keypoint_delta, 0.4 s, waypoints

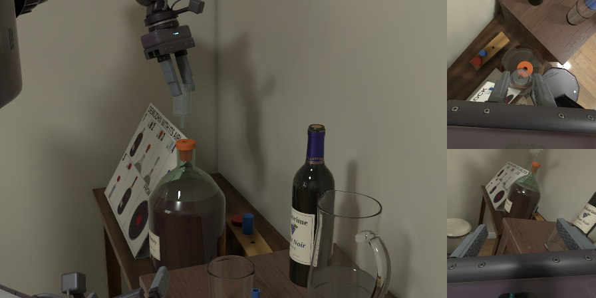R -144 490 794, 10 7 99, 91 -41 -7, 110. L -83 275 1205, 29 94 -18, -52 0 -86, 36. Base. Camera 697, 0 32 95, 100 0 0

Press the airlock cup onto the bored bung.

R500500500501501499501500499 L505512485519500530482500469 B500500500
